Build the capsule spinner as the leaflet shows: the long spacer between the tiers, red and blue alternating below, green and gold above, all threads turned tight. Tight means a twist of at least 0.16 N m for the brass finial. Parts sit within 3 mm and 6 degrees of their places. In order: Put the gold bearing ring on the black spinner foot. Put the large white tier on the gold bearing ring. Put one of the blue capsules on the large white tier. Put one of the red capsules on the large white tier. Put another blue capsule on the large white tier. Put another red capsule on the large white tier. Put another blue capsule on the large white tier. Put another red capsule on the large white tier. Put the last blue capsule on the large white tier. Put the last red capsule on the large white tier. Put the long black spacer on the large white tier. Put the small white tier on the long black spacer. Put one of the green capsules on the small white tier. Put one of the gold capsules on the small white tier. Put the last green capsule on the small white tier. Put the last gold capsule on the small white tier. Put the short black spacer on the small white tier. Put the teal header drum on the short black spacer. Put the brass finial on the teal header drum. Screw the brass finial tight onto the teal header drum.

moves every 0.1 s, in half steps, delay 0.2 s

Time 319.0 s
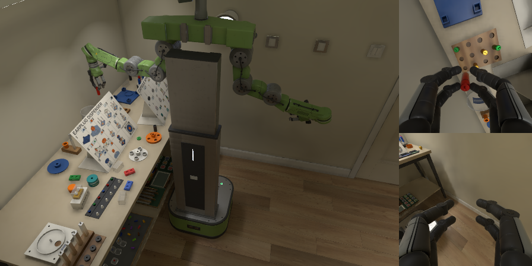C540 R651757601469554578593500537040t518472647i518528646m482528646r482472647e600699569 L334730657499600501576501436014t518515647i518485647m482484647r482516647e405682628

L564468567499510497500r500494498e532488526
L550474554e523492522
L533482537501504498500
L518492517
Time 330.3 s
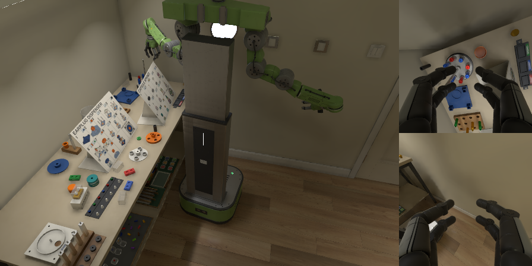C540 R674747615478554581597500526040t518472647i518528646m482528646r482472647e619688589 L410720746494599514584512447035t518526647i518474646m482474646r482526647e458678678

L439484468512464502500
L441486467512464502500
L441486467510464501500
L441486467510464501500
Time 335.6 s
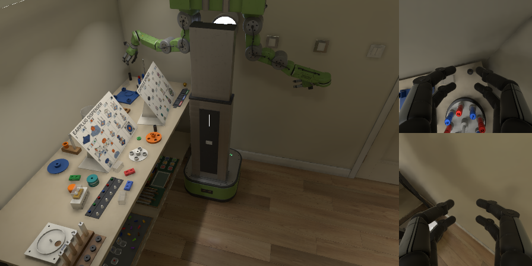C540 R677747682469554578593500537040t518472647i518528646m482528646r482472647e626688650 L356745770454587515543508590035t518526647i518474646m482474646r482526647e446688716

L479552512511466505500
L484540510509472504500
L490528507507480503500
L495516502
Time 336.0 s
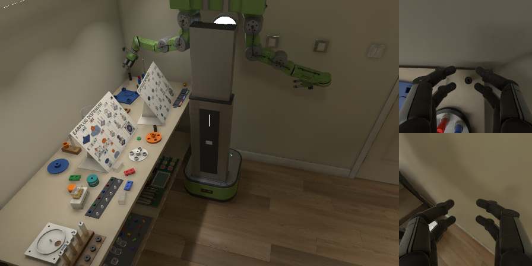C540 R677747682469554578593500537040t518472647i518528646m482528646r482472647e626688650 L351756773449585509520502598035t518526647i518474646m482474646r482526647e442688721

L497506501
hold
L501500498
hold
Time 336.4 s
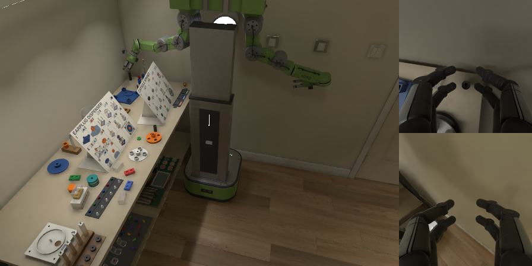C540 R677747682469554578593500537040t518472647i518528646m482528646r482472647e626688650 L350759773447585507514500599035t518526647i518474646m482474646r482526647e441688722

hold
L500504500
L500512500
L500524500
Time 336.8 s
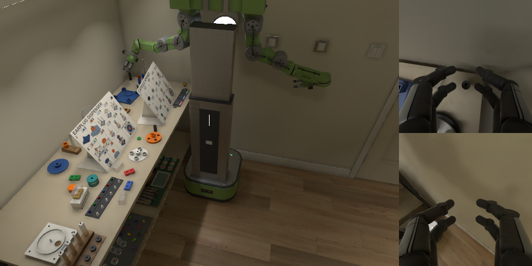C540 R677747682469554578593500537040t518472647i518528646m482528646r482472647e626688650 L350760773447585508514500599035t518526647i518474646m482474646r482526647e441688722

L500532500
L500534500
L500530500
L501520498
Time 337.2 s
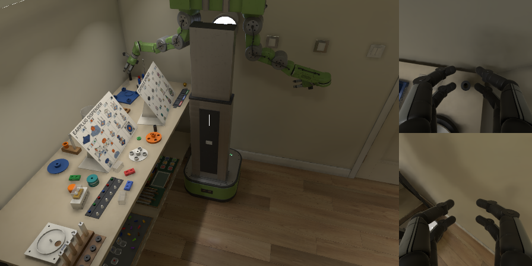C540 R677747682469554578593500537040t518472647i518528646m482528646r482472647e626688650 L350766774447585507514500599035t518526647i518474646m482474646r482526647e440688724

L501512498
hold
hold
hold
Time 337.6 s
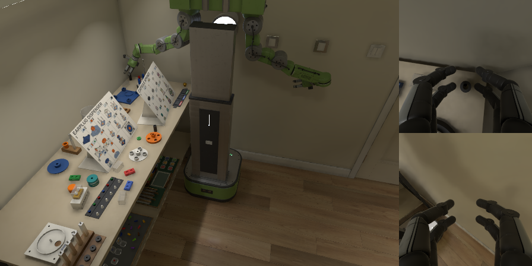C540 R677747682469554578593500537040t518472647i518528646m482528646r482472647e626688650 L350769774447585507514500599035t518526647i518474646m482474646r482526647e439688724

Lt500495500i500505500m500505500r500494500
Li500510500m500510500r500490500
Lt500495500i500506500m500510500r500495500
Lt500495500i500505500m500505500r500495500
L501498498500498500500t500495500i500503500m500503500r500497500
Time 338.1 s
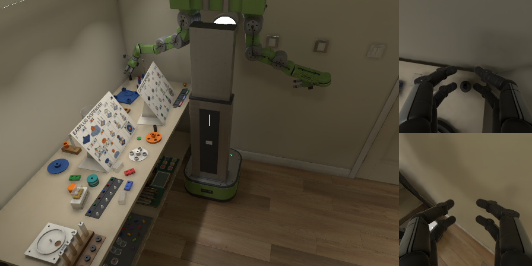C540 R677747682469554578593500537040t518472647i518528646m482528646r482472647e626688650 L350769774447585508514500599025t518522647i518480646m482479646r482520647e439688724

Lt500497499i500505499m500504499r500494499
Lt500492496i500514494m500515494r500484494
Lt500486493i500522490m500523489r500476489
Lt500489495i500517492m500521490r500479490
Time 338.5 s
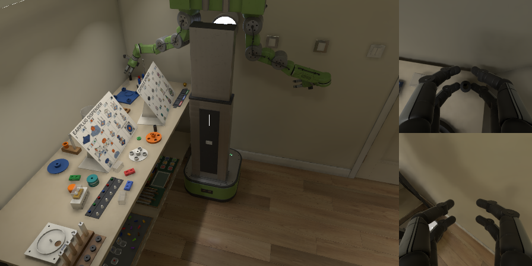C540 R677747682469554578593500537040t518472647i518528646m482528646r482472647e626688650 L350769774447585507513500599016t518517646i518485646m482483647r482517647e439688724

Lt500495498i500508497m500519492r500481491
Lt500503502i500496502m500510497r500490496
Lt500508503i500489504m500502499r500497499
Li500490504
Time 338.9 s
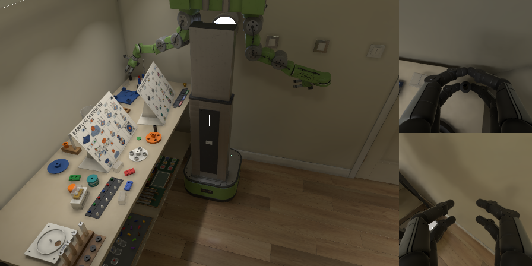C540 R677747682469554578593500537040t518472647i518528646m482528646r482472647e626688650 L350769774447585507513500599000t518509643i518497641m482485645r482516646e439688724

Lt500503501i500495502m500506498r500494498
Lt500496499i500506498m500513496r500487496
L500492500t500489496i500515493m500521492r500479491
L501480498501502498500t500487494i500518491m500524489r500475488
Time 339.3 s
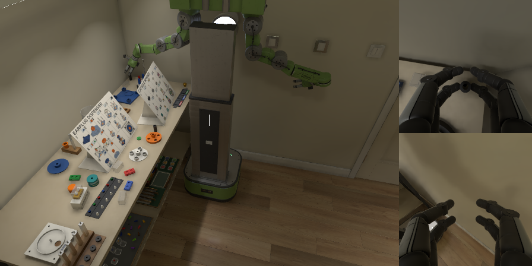C540 R677747682469554578593500537040t518472647i518528646m482528646r482472647e626688650 L350769774447585507513500599011t518515645i518488645m482483646r482517646e439688724

L502462496t500493496i500510495m500521490r500478490
L504442491500502500500t500507504i500487506m500499501r500500501
L510420487500504500500t500508504r500500501
L515406482500506500500
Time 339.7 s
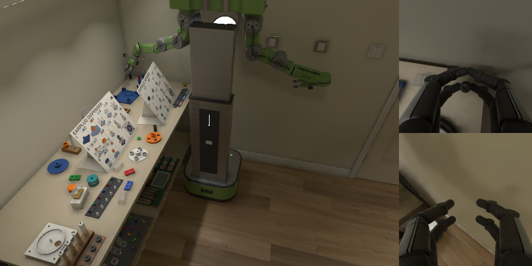C540 R677747682469554578593500537040t518472647i518528646m482528646r482472647e626688650 L350764774448585508514499599000t518509643i518497641m482485646r482516646e441688722

L515398481500506500500t500502501m500501501r500498500
L516398479498506499500
L515398481498506499500m500502500r500497499
L515398481498506499500m500503499r500497499
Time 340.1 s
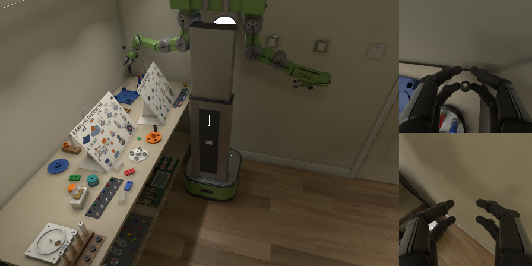C540 R677747682469554578593500537040t518472647i518528646m482528646r482472647e626688650 L353745770448585510518499598015t518516646i518485646m482482647r482517647e448687717

L514400480
L512414483501504498500m500504499r500497499
L510436487501504498500m500504499r500496499
L506462492m500504498
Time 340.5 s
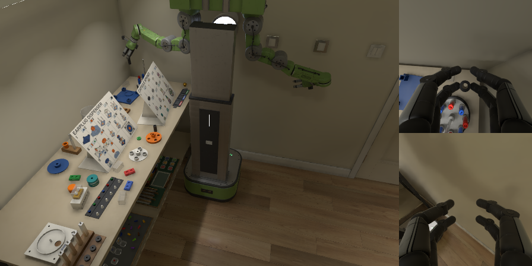C540 R677747682469554578593500537040t518472647i518528646m482528646r482472647e626688650 L357724767448585512522500598015t518515646i518484647m482483648r482517647e450683713

L500482496m500504498
Lr500496498
Lm500504498
Lr500495498
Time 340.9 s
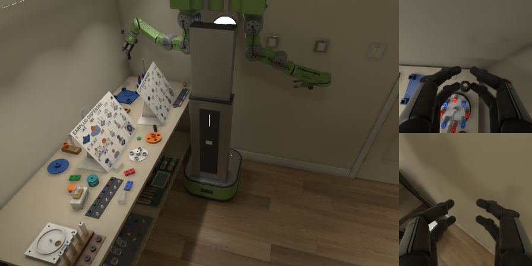C540 R677747682469554578593500537040t518472647i518528646m482528646r482472647e626688650 L358717765449585513524500597015t518515646i518484647m482483647r482517647e450681713

Lm500505498
Lm500505499 B497498500
B490491500
Lr500494498 B478481500
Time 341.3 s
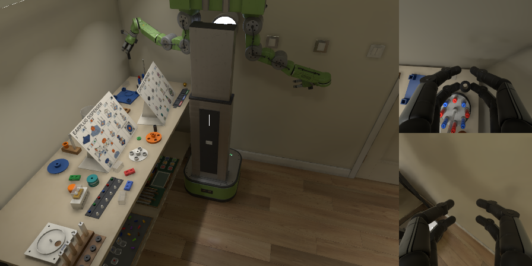C540 R677747682469554578593500537040t518472647i518528646m482528646r482472647e626688649 L358717766449585513524500597015t518515646i518484647m482483646r482517647e450681713

B467471501
Lm500506498 B459464501
B455460501
B454459500
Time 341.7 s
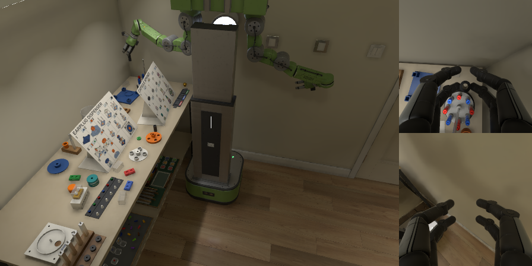C540 R682747671469554578593500537040t518472647i518528646m482528646r482472647e633687635 L362718755449585512523500597015t518515646i518484647m482483647r482517647e458681698

Lr500494498 B457462500
Lm500507498r500493498 B464468500
B473476501
B485486501
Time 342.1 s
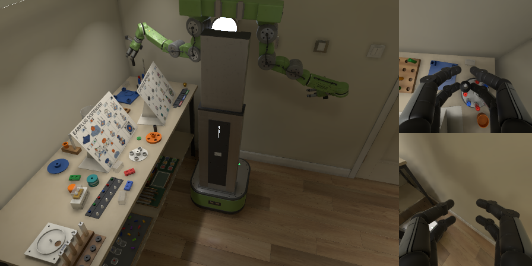C540 R694747647469553579593500537040t518472647i518528646m482528646r482472647e644688614 L375716730448585513523499597015t518515646i518484647m482483647r482517647e468681677

hold
hold
Lm500507498
Lr500492498
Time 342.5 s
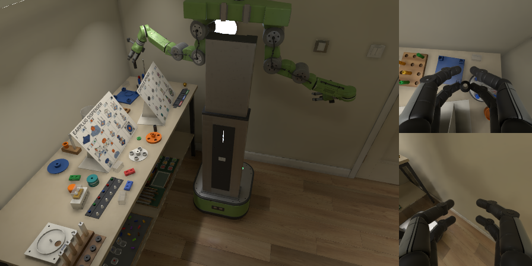C540 R697747641469553579593500537040t518472647i518528646m482528646r482472647e646688610 L377716723448585513523499597015t518515646i518484647m482483647r482517647e470681673

hold
Lm500508498
hold
hold
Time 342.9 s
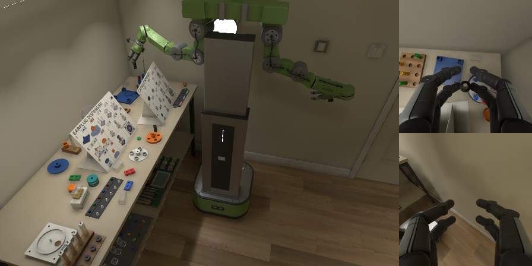C540 R697747642469554578593500537040t518472647i518528646m482528646r482472647e646688610 L377717725449585512523500597015t518515646i518484647m482483647r482516647e470681672

hold
Lm500508497
hold
Lr500491497
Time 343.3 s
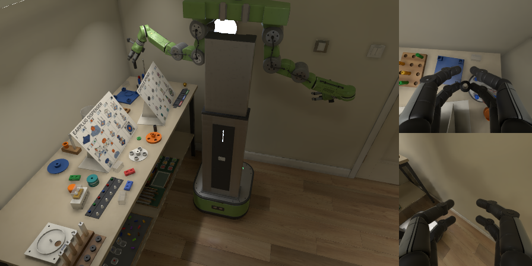C540 R697747642469554578593500537040t518472647i518528646m482528646r482472647e646688610 L377717724449585513523500597015t518515646i518484647m482484647r482516647e470681672

Lm500508497
L501498498
L507492508
L519484522500502500500
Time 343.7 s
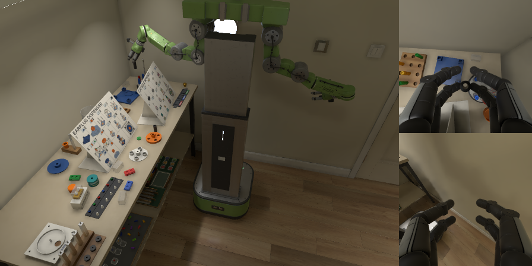C540 R697747642469554578593500537040t518472647i518528646m482528646r482472647e646688610 L377717724449585513523500597015t518515646i518484647m482484647r482517647e470681672

L534472542500504500500m500509497r500491496
L546462558500506500500
L552458568500508500500
L552460570500510500500r500490496
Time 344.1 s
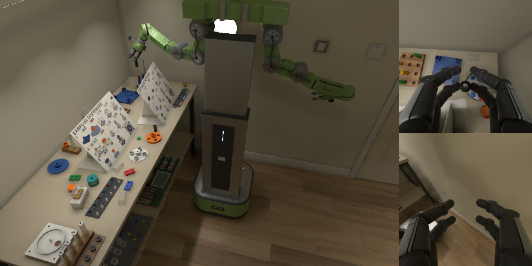C540 R697747642469554578593500537040t518472647i518528646m482528646r482472647e646688610 L382713731449585514525500597015t518515646i518484647m482484647r482516647e472679675

L540470556498510499500
L527480541500508500500m500509496
L514492522501506498500r500490497
L505496509
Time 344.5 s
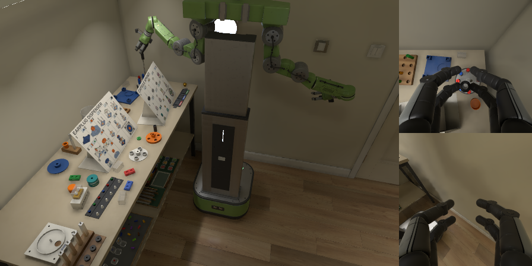C540 R697747642469554578593500537040t518472647i518528646m482528646r482472647e646688610 L391706744449585516531501595015t518515646i518484647m482484647r482516646e474675680

hold
hold
hold
hold
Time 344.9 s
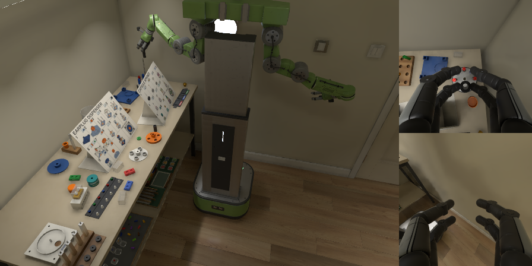C540 R697747642469554578593500537040t518472647i518528646m482528646r482472647e646688610 L393705746450585517533500594015t518515646i518484647m482484646r482516647e474675681

L491502500
L484504501m500510497
L479506502r500489496
L480508500
L487510499
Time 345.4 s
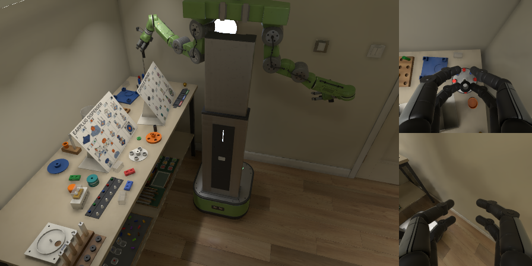C540 R697747642469554578593500537040t518472647i518528646m482528646r482472647e646688610 L390706747450585517533500594015t518515646i518484647m482484646r482516647e472674682

L494514499m500510497
L498520499
L499524497
L502534496
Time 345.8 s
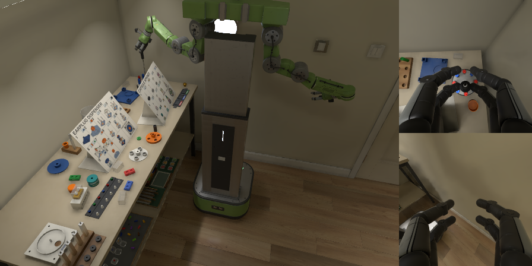C540 R697747642469554578593500537040t518472647i518528646m482528646r482472647e646688610 L388709747450585517533500594015t518515646i518484647m482484647r482516647e471675682

L501540498
L501548498r500489496
L499550497m500511497
L501552498501500503500
